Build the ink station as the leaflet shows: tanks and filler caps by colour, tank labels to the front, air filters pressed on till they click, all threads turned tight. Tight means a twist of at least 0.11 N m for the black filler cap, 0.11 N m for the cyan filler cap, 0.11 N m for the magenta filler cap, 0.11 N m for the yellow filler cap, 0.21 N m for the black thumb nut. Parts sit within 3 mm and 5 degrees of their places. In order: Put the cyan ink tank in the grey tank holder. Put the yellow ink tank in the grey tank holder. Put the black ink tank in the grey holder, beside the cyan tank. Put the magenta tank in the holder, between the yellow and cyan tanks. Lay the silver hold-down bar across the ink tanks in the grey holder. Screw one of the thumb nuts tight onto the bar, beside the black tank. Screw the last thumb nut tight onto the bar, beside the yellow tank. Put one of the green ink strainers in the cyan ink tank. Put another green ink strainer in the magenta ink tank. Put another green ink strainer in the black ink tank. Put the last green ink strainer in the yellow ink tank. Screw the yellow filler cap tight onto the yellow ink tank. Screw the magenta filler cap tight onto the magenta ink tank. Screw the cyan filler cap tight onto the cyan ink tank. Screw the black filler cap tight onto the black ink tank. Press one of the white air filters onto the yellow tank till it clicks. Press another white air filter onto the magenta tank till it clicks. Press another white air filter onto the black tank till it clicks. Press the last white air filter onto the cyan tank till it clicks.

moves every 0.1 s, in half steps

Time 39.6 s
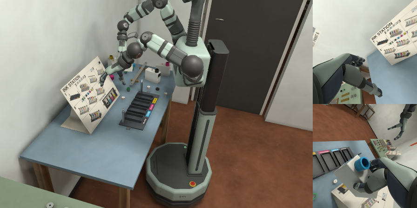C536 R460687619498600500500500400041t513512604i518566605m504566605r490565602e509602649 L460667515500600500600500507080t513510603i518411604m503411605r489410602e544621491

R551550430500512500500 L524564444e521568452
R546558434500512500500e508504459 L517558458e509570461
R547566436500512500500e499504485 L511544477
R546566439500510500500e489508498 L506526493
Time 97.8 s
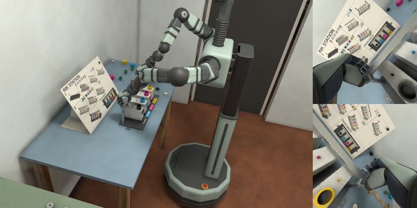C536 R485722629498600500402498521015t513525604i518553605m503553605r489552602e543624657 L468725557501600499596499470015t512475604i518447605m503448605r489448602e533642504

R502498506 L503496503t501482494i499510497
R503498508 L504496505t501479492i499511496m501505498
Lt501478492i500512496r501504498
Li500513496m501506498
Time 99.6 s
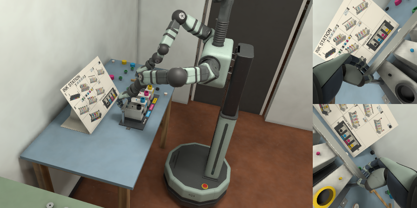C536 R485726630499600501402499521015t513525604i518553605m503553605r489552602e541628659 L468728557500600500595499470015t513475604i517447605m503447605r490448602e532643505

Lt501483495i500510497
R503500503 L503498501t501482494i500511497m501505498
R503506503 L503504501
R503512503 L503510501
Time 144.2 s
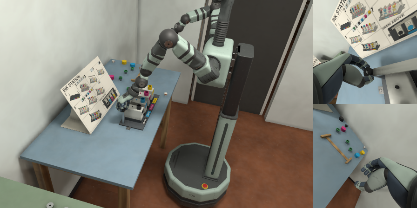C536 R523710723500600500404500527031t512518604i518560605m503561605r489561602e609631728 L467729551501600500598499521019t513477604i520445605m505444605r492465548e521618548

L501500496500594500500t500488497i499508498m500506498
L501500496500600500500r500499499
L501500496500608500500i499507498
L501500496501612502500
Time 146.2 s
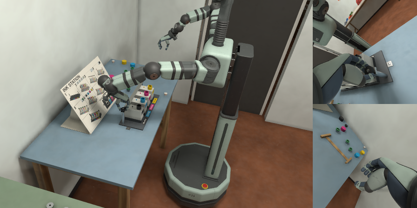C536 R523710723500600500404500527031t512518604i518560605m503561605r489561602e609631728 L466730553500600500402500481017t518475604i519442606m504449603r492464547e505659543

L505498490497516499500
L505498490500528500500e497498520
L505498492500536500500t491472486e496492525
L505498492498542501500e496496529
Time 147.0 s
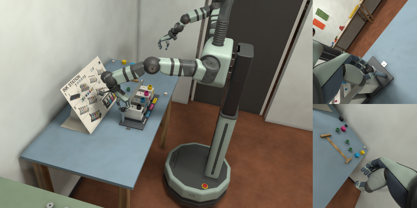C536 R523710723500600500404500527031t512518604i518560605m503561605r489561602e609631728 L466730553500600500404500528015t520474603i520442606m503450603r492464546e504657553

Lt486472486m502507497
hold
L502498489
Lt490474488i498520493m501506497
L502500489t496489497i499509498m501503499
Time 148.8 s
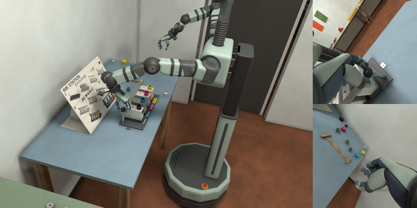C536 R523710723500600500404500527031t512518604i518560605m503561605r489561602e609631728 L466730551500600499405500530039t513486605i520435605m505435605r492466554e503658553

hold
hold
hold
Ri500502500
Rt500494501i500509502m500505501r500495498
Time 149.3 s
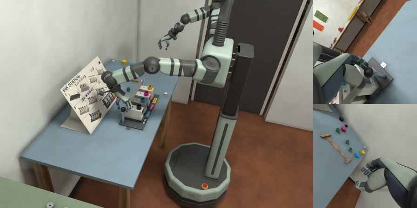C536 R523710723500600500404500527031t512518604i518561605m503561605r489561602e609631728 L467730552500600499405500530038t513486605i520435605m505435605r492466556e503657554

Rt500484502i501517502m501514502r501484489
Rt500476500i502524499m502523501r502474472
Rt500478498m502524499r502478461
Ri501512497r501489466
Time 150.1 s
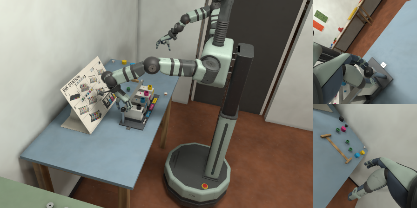C536 R523709723500600500404500527081t512490603i520589604m505589605r491533557e609631728 L467730552500600499404500530038t513486605i520435605m505435605r492466556e503657554

R500486500 L504486499500498500500
R488474502498502501500 L504468494500490500500
R473462508498504501500 L505448490502478499500
R454458515500506500500t500503501i500493501m500496500 L506436483502466499500
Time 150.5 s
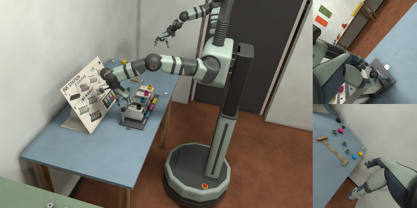C536 R519703725500600499404500530081t512490603i520589604m505589605r491534556e607628726 L467721551500600500402500518038t513486605i520435605m505435605r492466556e505652551

R433464520500510500500t500506501i500489501m500493500 L507434478500452500500
R423478524500510500500t500509501i500487501m500490500 L507444474500442500500
R427490522500508500500t500511500i500488500m500489500 L509462471500436500500
R444496516501508502500t500511500i500489500m500489500 L509478471500434500500
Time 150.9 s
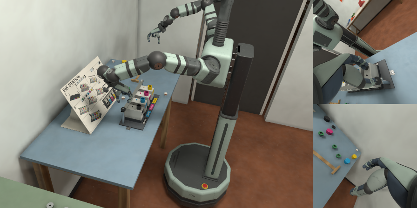C536 R502699730500600499407501536062t512501605i520573605m505578605r491534556e592622721 L468711545500600499404500473038t513486605i520435605m505435605r492466556e509643540

R465498510t500511500i500495500m500489500 L509490473500436500500
R485498505501502502500t500505500i500495500m500495500 L511496472500436500500
R497498503t500505500m500495500 L511498472501436502500
Rt500504500m500496500 L511498472501434502500
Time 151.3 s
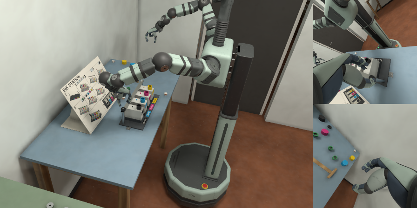C536 R499699731500600500407500538047t512509605i520567605m505570605r491534556e586622720 L469710539500600499429500430038t513486605i520435605m505435605r492466556e515638529

Rt501500500m500499500 L509500473500434500500
Rt501508499i500495499m500496499r500500499 L507500474500440500500
Rt500501500i501500500m500499500 L506498476500448500500
Rt500505500i500498500m500497500 L506498483500460500500
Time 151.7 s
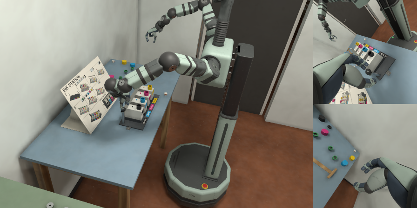C536 R499699731500600500407500538039t513513604i520564605m505566605r491534555e586622720 L470710534501600499462500408038t513486605i520435605m505435605r492466556e522633521

Rt499499500i500502500m500500501 L505498490500474500500
L503498497501486502500
Rt500498500i500502500m500501500 L504498499
L504498499500500500500
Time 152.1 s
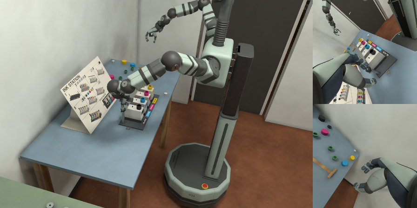C536 R499699731500600500407500538042t513512604i520566605m505567605r491534555e586622720 L471710532500600499474500403038t513486605i520435605m505435605r492466556e524631519

hold
L503500501
B501500504
B506499516
B512499533
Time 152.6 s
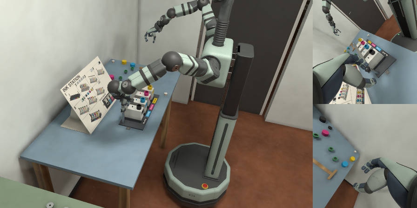C536 R496699729499600500407499536042t513512604i520567605m505567605r491534555e583622720 L472710530500600499476500403038t513486605i520435605m505435605r492466556e525632518

B517498548
B520498558
B522498564
B523498565
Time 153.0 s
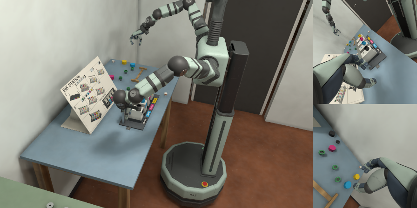C536 R468700711500600500402500520042t513512604i520567605m505567605r491534555e556622716 L478711511501600499492500400038t513486605i520435605m505435605r492466556e533632508

B521498561
B518498551
B513499538
R505498502 B507499522
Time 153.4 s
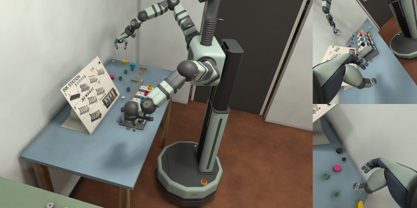C536 R445699690500600500400500504042t513512604i520567605m505567605r491534555e532622710 L487711494501600500508500400038t513486605i520435605m505435605r492466556e542632500

hold
hold
hold
hold
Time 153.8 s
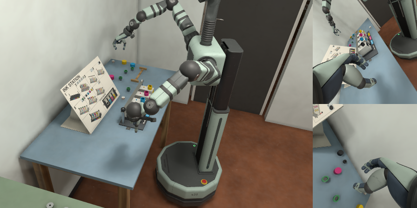C536 R445699689499600500400499503042t513512604i520567605m505567605r491534555e530622709 L489710493500600500510500400038t513486605i520435605m505435605r492466556e543632499

hold
hold
hold
R504498501500500500500
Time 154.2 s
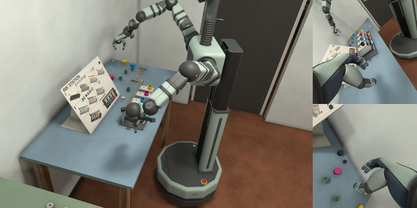C536 R444699689500600500400500503042t513512604i520567605m505567605r491534555e530622709 L488711493501600500510500400038t513486605i520435605m505435605r492466556e543632499

hold
hold
R490508497
R478520493500502500500
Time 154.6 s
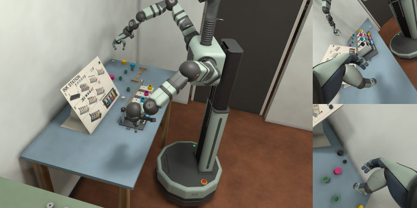C536 R443700688500600500400500503042t513512604i520567605m505567605r491534555e529622708 L488710493501600500510500400038t513486605i520435605m505435605r492466556e543632499

R461536487500506500500
R446550479500508500500
R434562475500508500500
R429566475501510502500
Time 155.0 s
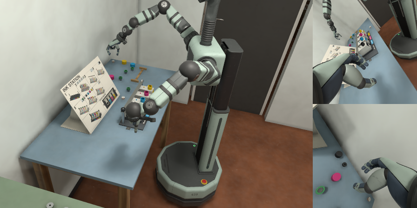C536 R431710684501600500400501508042t513512604i520567605m505567605r491534555e516628699 L488710493501600500510500400038t513486605i520435605m505435605r492466556e543632499

R429566475499510503500
R431566474499510503500
R436570476501508502500
R442574481501508502500
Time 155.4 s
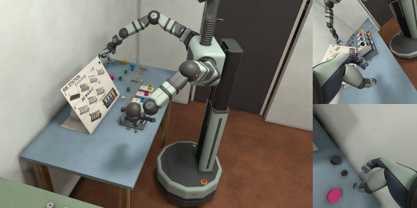C536 R416726679500600501401500515042t513512604i520567605m505567605r491534555e501643686 L488710493501600500510500400038t513486605i520435605m505435605r492466556e543632499

R458570485
R476560492501504502500
R490542497
R500524500
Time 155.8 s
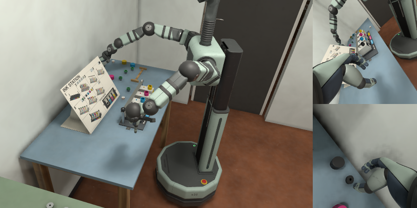C536 R409739676500600501402499518042t513512604i520567605m505567605r491534555e496657677 L488710493501600500510500400038t513486605i520435605m505435605r492466556e543631499

R503508503
R503502503
hold
hold
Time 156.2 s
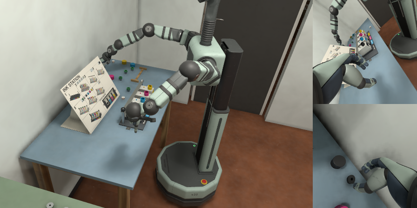C536 R409740676499600501402499518042t513512604i520567605m505567605r491534555e496658677 L488710493501600500510500400038t513486605i520435605m505435605r492466556e543632499

R503506501
R503518501
R504534501
R504544501t500502500i500499500m500498500
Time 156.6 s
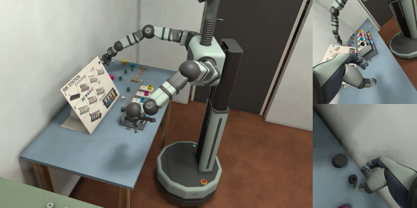C536 R409745676499600501402499518042t513512604i520567605m505567605r491534555e495662676 L488710493501600500510500400038t513486605i520435605m505435605r492466556e543632499

R503540501498500501500t500506500i500495500m500495500
R503530501t500509500i500492500m500491500
R503518503500500500500t500510500i500489500m500490500
R503510503t500507499i500497500m500496499
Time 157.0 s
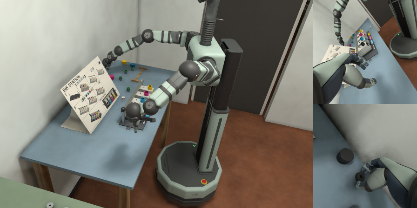C536 R408752676499600501402499518027t513520605i520559605m505559605r491534555e495668675 L488710493501600500510500400038t513486605i520435605m505435605r492466556e543632499

Rt500499500m500499500
R504502501t500499500i499500500m500499500
R504500501t501513497i499492499m500492498r500500499
Rt502524492i499487497m500488496r500500497
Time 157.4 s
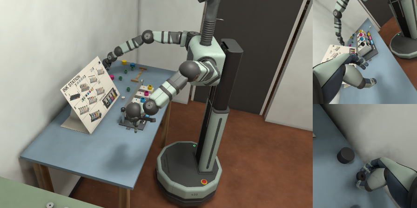C536 R409753676499600501402499518025t513520604i520558605m505557605r491534555e495669675 L488710493501600500510500400038t513486605i520435605m505435605r492466556e543632499

Rt501516495i499492498m500492497
Rt501516495i499493498m500492497
Rt501516495i499492498m500491497r500500498
Rt501517494m500491496r500500498
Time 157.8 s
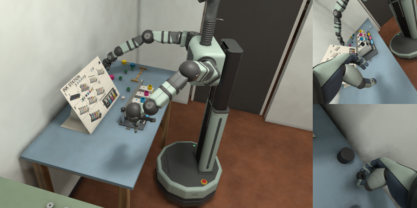C536 R409753676499600501402499518020t513523604i520556605m505556605r491534552e495669675 L488710493501600500510500400038t513486605i520435605m505435605r492466556e543632499

Rt501516495r500500498
Ri499493498m499492497r500500498
R503494501t501514496r500501498
R503484501r500501498
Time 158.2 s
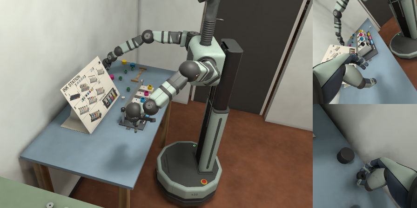C536 R408752676499600501402499518020t513523604i520556605m505556605r491534549e495668675 L488710493501600500510500400038t513486605i520435605m505435605r492466556e543632499

R504468501m500493497
R507448502500498500500t501513496i499494498r500501499
R517430500500490500500r500501499
R533416498500480500500t501514496
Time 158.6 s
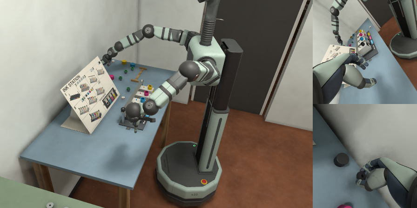C536 R410742676499600501401499515020t513523604i520556605m505556605r491535548e496658678 L488710493501600500510500400038t513486605i520435605m505435605r492466556e543632499

R554410495500468500500t501516495i499493498m500492497r500501499e536410564
R573410490500456500500t501520493i498491497m500490496e549410571
R587416487497444499500i498490497
R595426487499438498500t502521493i498489497m500489496
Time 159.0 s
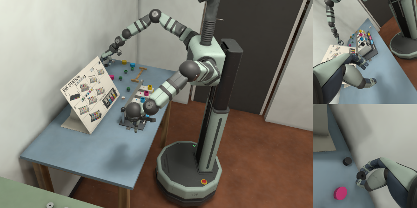C536 R424723674499600500401499483020t513523604i520555605m505556605r491536547e507637694 L488710493501600500510500400038t513486605i520435605m505435605r492466556e543632499

R601440486499436498500
R603458484499434498500
R601478485499434498500
R601490485500434500500t501518495i499491498m499491497
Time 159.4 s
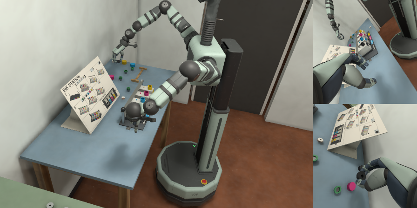C536 R446714670499600500421500439020t513523604i519555605m506555605r491536547e521627706 L488710493501600500510500400038t513486605i520435605m505435605r492466556e543632499

R595498487500438500500t501517495i499492498e537496531
R583500489499446498500t501516495i499493498m499492497
R565500491499458498500t501514496
R543500495499472498500t501513496i499494498m500493497
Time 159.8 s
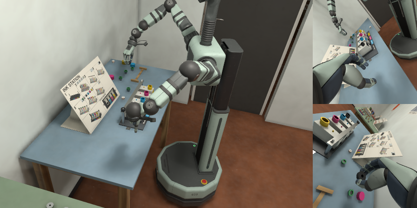C536 R464714667499600500451499413020t513523604i520555605m505555605r491536547e529626711 L488710493501600500510500400038t513486605i520435605m505435605r492466556e543632499

R525500497499486498500t501512497m500493498
R508498499500494500500m500494498
Rt501513497m500493498
R503500501t501514496
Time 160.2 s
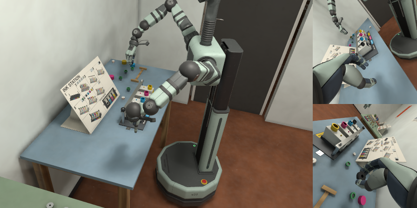C536 R467714666499600500458500409020t513522604i520555605m505555605r491536547e530625711 L488710493501600500510500400038t513486605i520435605m505435605r492466556e543632499

hold
B497499504
B488498517
B477495533
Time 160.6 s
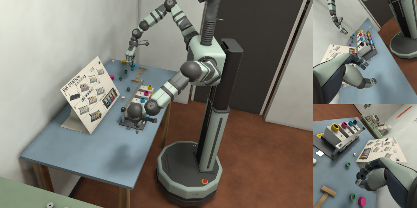C536 R467715664500600500460500409020t513523604i520555605m505555605r491536547e530625711 L492711491501600500512499401038t513486605i520435605m505435605r492466556e548632499

B466492548
B458490559
B454489564
B455489563
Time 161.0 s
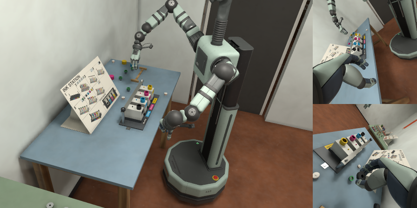C536 R478714648499600500476500403020t513523604i520555605m505555605r491536547e531625706 L532710482500600500528500404038t513486605i520435605m505435605r492466556e584631500

B460490558
B468492548
B478495532
B490498515
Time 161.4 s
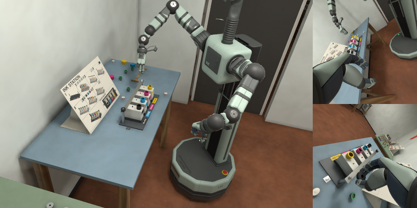C536 R487714638499600500489500401020t513523604i520555605m505555605r491536547e530626700 L563710481500600500541500409038t513486605i520435605m505435605r492466556e614632505

hold
hold
hold
hold
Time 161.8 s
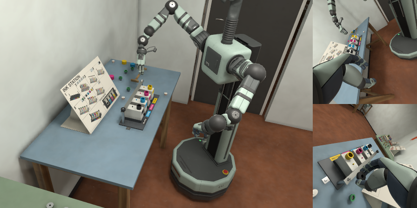C536 R486715636500600500491500400020t513523604i520555605m505555605r491536547e530625700 L565711480501600500543500410038t513486605i520435605m505435605r492466556e615632505

hold
hold
hold
hold
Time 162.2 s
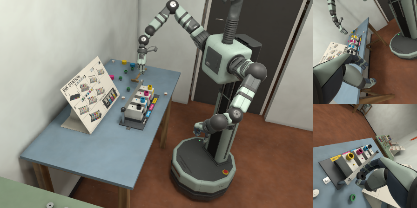C536 R487714636500600500491500400020t513523604i520555605m505555605r491536547e531625700 L566710481501600500543500410038t513486605i520435605m505435605r492466556e615632505

hold
R501504502
R503512501
R502524499
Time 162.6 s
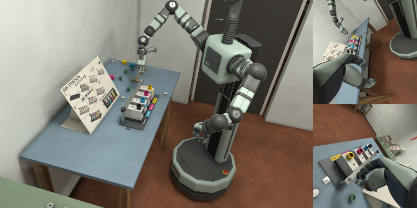C536 R487716636500600500491500400020t513523604i520555605m505555605r491536547e530626700 L566710480501600500543500410038t513486605i520435605m505435605r492466556e615632505

R500530500
R501526502
R501518502
hold
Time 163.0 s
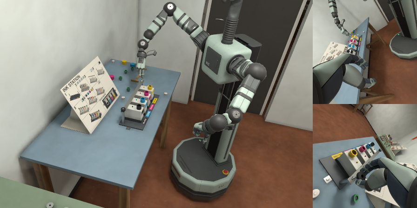C536 R486721636500600500491500400020t513523604i520555605m505555605r491536547e528629699 L565710480501600500543500410038t513486605i520435605m505435605r492466556e615632505

hold
hold
R503504501
R503510501
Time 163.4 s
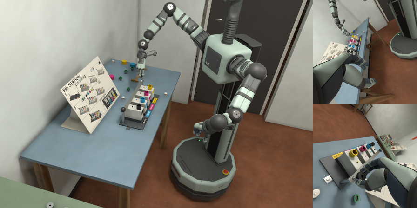C536 R487722636500600500491500400020t513523604i520555605m505555605r491536547e527629699 L566710480501600500543500410038t513486605i520435605m505435605r492466556e615632505

R503516501
R503520501
R503518503
R501514502
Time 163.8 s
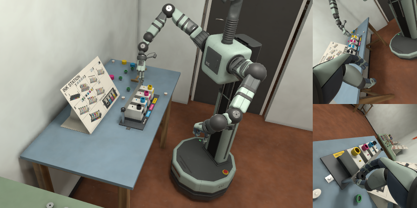C536 R487726636500600500491500400020t513523604i520555605m505555605r491536547e526631698 L566710480501600500543500410038t513486605i520435605m505435605r492466556e615632505

R501510502
R503504501t500514496m500492497
hold
hold
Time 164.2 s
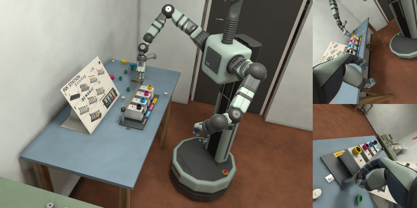C536 R487727636499600500491500400020t513523604i519555605m505555605r491536547e525632698 L566710480501600500543500410038t513486605i520435605m505435605r492466556e615632505

R501500502500522500500
R501500502500548500500
R503500501500574500500
R503500501500594500500e508490504
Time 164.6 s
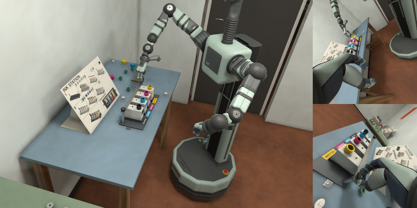C536 R487727636500600500450500414020t512523604i520555605m505556605r491536547e527631700 L566710481501600500543500410038t513486605i520435605m505435605r492466556e615632505

R501500502500600500500
R501500502500598500500e484478444
R501500502500590500500t502515496e477476419
R501500502500584500500
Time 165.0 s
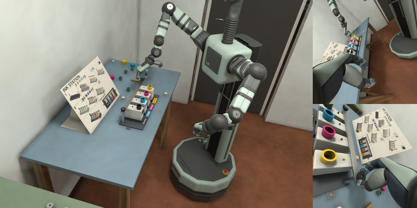C536 R487727636500600500405500468020t512523604i520555605m505556605r491536547e525626690 L566710480501600500543500410038t513486605i520435605m505435605r492466556e615632505

R501500502500582500500
R501500502500582500500
R501500502500584500500
R501500504500592500500e498514394
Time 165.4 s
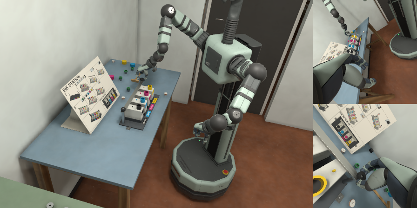C536 R487727636500600500402500521020t512523604i520555605m505556605r491536547e523622663 L566711480501600500543500410038t513486605i520435605m505435605r492466556e615632505

R501500504500602500500
R499500504500606500500
R501500504500606500500e499532428
R501500504500604500500e508528429
